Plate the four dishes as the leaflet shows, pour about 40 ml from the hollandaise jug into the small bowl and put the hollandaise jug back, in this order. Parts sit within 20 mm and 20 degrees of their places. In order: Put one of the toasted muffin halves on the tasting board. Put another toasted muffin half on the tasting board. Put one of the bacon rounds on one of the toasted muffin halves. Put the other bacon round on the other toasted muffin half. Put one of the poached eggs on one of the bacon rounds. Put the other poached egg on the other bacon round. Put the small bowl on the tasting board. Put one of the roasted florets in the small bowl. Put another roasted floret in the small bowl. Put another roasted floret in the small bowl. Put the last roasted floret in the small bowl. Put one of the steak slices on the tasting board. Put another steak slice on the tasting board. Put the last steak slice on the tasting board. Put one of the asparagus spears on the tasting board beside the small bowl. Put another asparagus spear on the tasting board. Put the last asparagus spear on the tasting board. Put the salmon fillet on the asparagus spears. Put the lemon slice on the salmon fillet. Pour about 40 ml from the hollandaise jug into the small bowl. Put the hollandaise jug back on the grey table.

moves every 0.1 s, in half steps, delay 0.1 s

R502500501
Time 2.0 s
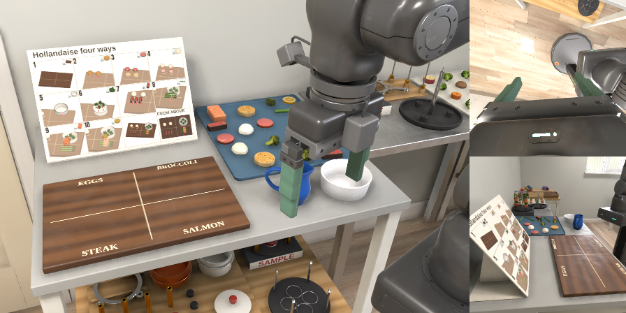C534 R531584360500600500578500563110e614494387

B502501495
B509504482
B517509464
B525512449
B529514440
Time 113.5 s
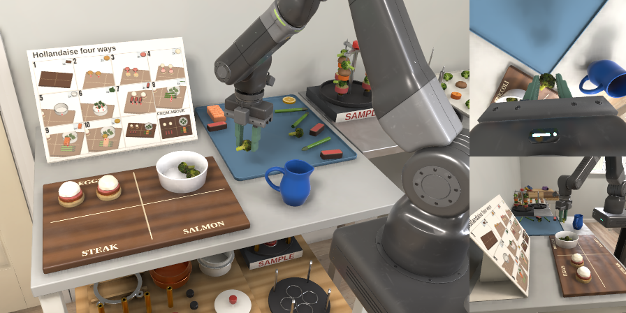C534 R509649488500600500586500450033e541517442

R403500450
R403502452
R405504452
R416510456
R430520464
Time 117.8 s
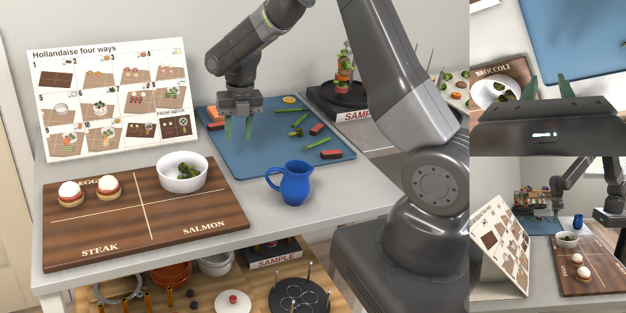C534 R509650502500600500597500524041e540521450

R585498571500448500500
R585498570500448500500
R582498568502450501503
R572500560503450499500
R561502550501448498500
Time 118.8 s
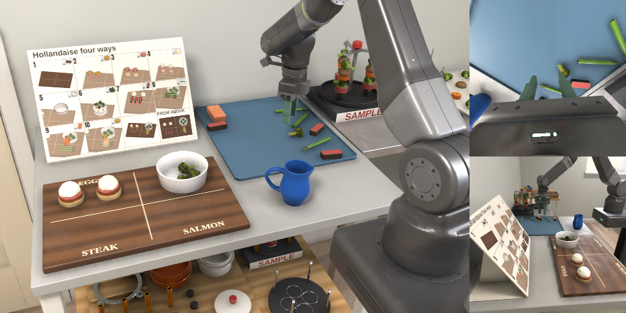C534 R545652534500600499540500591044e558527471

R528540523
R512528509
R506510502
hold
hold
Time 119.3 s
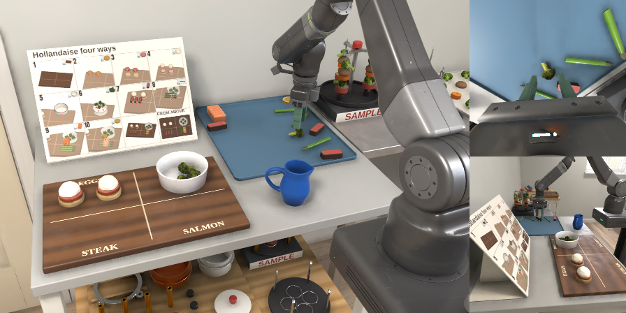C534 R552660541500600500538500593044e561533478

hold
hold
hold
R499498497
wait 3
R500522500
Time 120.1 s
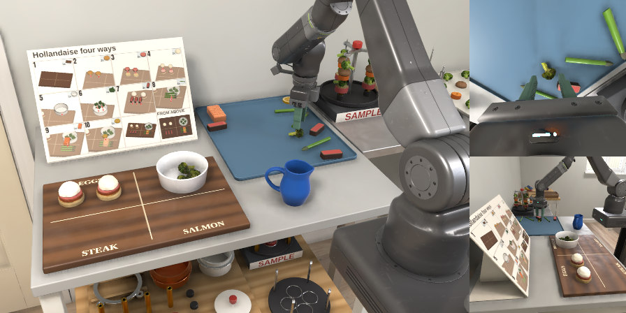C534 R552660541500600500538500592044e561533478

R500544500500500500497
R500544500
R501530498
R501514498
hold
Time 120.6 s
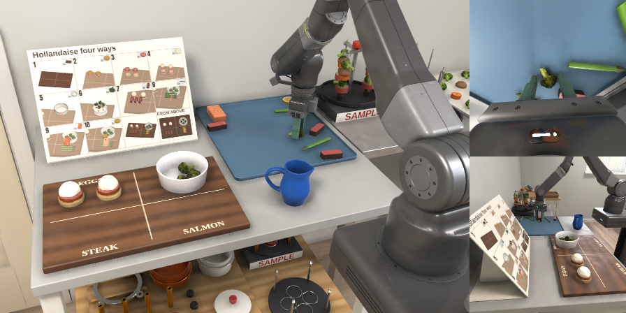C534 R552669541500600500538500592041e559539481

R501498498500500500497
hold
hold
hold
R501500498500500500497
R501500498500500500496
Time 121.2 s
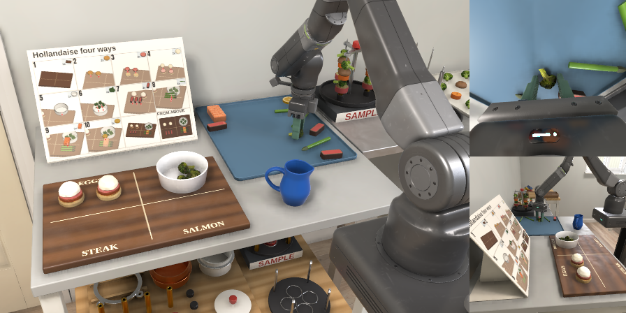C534 R552669541500600500538500592035e559539482

hold
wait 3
R501490498
R501482498
R501472498
R501468498
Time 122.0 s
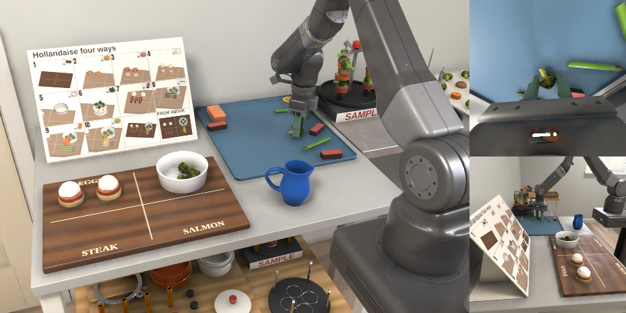C534 R552667541500600500538500592034e559538481

R500478500
R501492498
hold
hold
R495476496
R487454489
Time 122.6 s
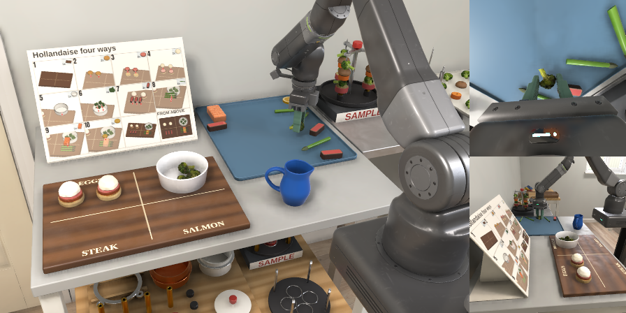C534 R552663541500600500538500592034e560535479

R467442473
R447444459500502500500
R443460458500514500500
R451478461500528500500
R452490461500536500500
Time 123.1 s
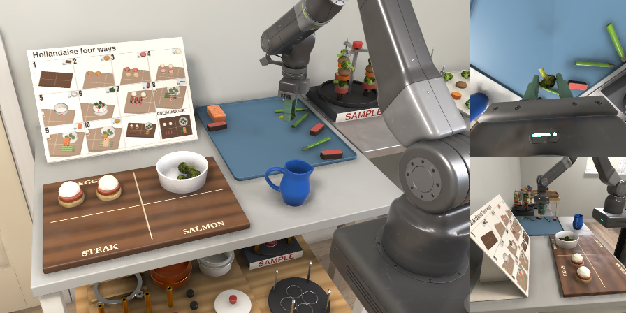C534 R542650533500600500542500591034e557526469

R445492459500538500500
R432494447500538500500
R420498439500536500500
R413498434499536502500
R411498434499538502500
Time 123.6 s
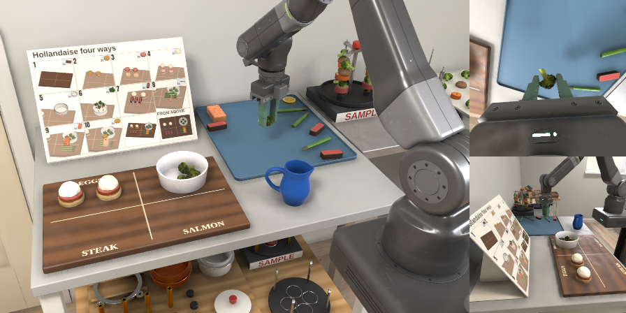C534 R525649521501600500571499571034e548524460

R412498432500538500500
R412500432500538500500
R412500432499538502500
R413498434499538502500
R415498435499538502500
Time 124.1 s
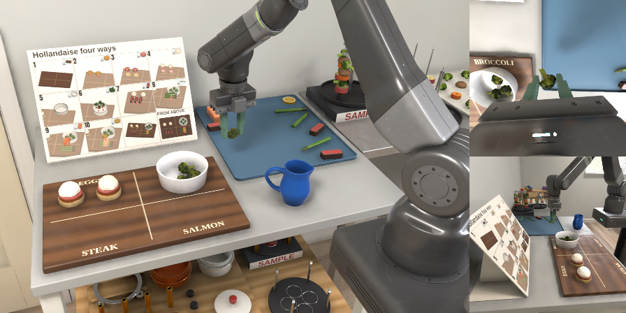C534 R500649502500600500591499542034e536524449

R418498438499538502500
R432500447500538500500
R446500457500538500500
R452502461499534502500
R451504461499528502500
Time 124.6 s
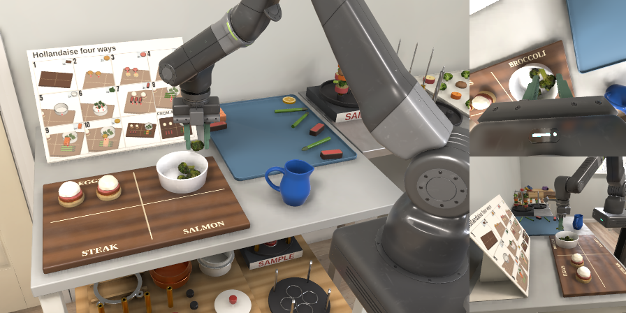C534 R479649487501600500600499507034e526526440

R446512457500516500500
R446522457500506500500
R465538472
R491548490
R503542499
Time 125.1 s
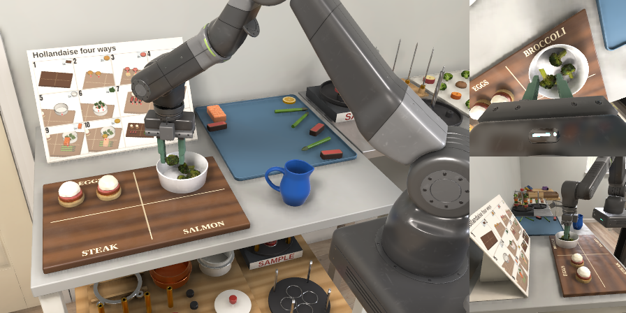C534 R466655477501600500600499493034e518532435

R504530499
R503522499
R503518499
R502510501
hold
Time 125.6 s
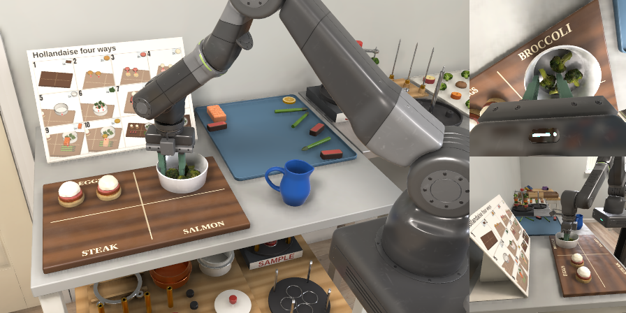C534 R466664477501600500600499493034e514537437

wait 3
R503498499500500500504
R505498498
hold
R503498499
hold
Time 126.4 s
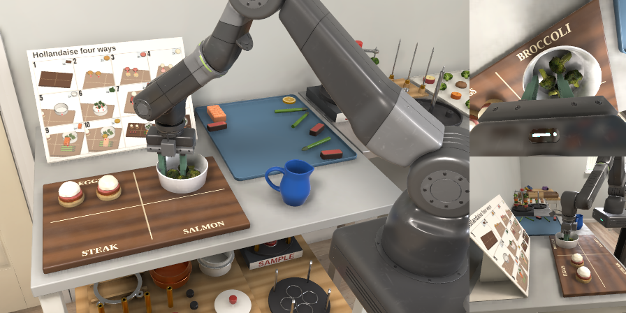C534 R466664477501600500600499493038e514537437

hold
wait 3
R503482499
R503462499
R503448499
R505446504
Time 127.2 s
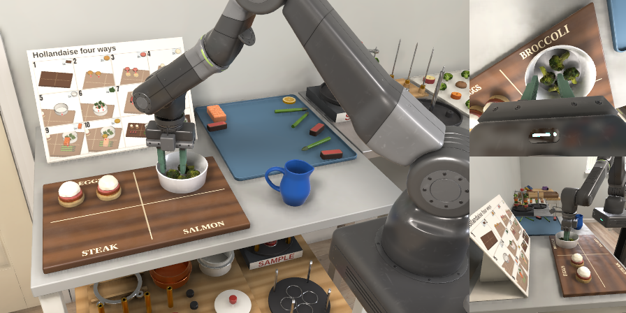C534 R466659477500600500600500493038e516535436

R516456525
R531472550500496500500
R535486555500476500500
R532492548500452500500
R527496542502440501500
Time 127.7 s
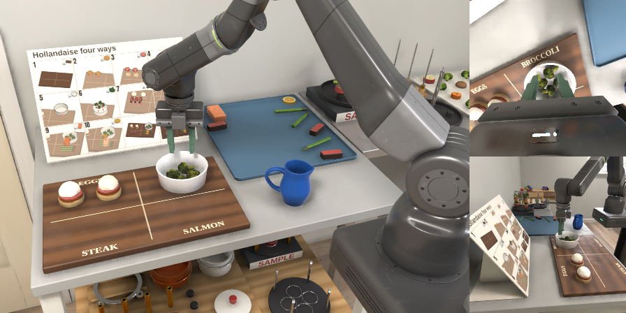C534 R472651487500600500600500506038e522530439

R528496544502438501497
R534496553500438500497
R537498561500436500500
R540498566502436501500
R543498569502436501500
